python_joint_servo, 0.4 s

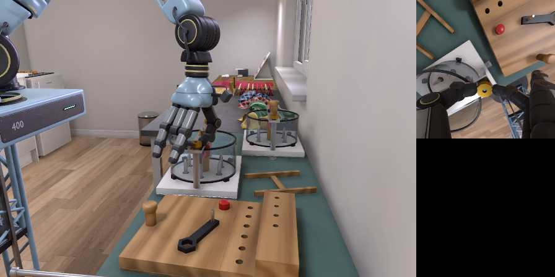R joints -54 36 -50 126 40 39 97, 552 93 143, -3 -6 -100, -52 -85 6, 27, tips 0 -28 158, 30 104 173, 0 22 160, -30 101 174. Torso joints 529. Camera 731 -689 406, -18 94 -29, 98 18 -1
arm.servo_j([-0.939, 0.621, -0.878, 2.197, 0.691, 0.685, 1.691])
arm.gripper.move(0.027)
arm.move_thumb(0.000, -0.028, 0.158)
arm.move_index(0.030, 0.104, 0.173)
arm.move_middle(0.000, 0.022, 0.160)
arm.move_ring(-0.030, 0.101, 0.174)
torso.move(0.529)

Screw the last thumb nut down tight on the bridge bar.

arm.servo_j([-0.969, 0.666, -0.941, 2.188, 0.763, 0.744, 1.934])
arm.gripper.move(0.040)
arm.move_thumb(0.000, -0.035, 0.158)
arm.move_index(0.030, 0.116, 0.164)
arm.move_middle(0.000, 0.030, 0.159)
arm.move_ring(-0.030, 0.115, 0.165)
